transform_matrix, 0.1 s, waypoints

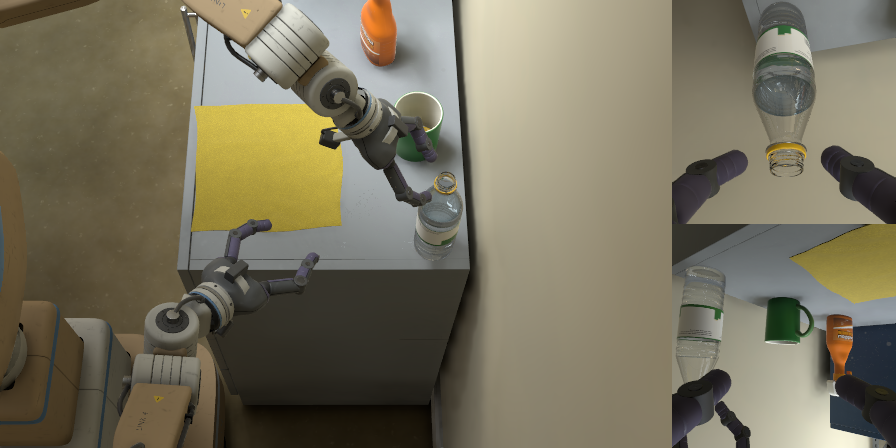R 453 122 161, 56 73 -40, -79 61 0, 67, tips 0 -42 146, 0 41 146. L 646 197 221, 58 -9 -81, 15 99 0, 47, tips 0 32 146, 0 -31 146. Camera 537 -410 1321, -1 44 -90, 100 0 -1
right matrix: -0.243 -0.795 0.556 0.453 -0.324 0.607 0.726 0.122 -0.914 -0.004 -0.405 0.161; gripper: 0.067; thumb: 0.000 -0.042 0.146; index: 0.000 0.041 0.146
left matrix: -0.797 0.153 0.584 0.646 0.123 0.988 -0.092 0.197 -0.591 -0.001 -0.807 0.221; gripper: 0.047; thumb: 0.000 0.032 0.146; index: 0.000 -0.031 0.146

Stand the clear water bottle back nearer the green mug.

right matrix: -0.243 -0.794 0.557 0.453 -0.324 0.608 0.725 0.122 -0.914 -0.004 -0.405 0.161; gripper: 0.066
left matrix: -0.801 0.152 0.579 0.598 0.124 0.988 -0.088 0.201 -0.586 0.001 -0.810 0.276; gripper: 0.048; thumb: 0.000 0.033 0.146
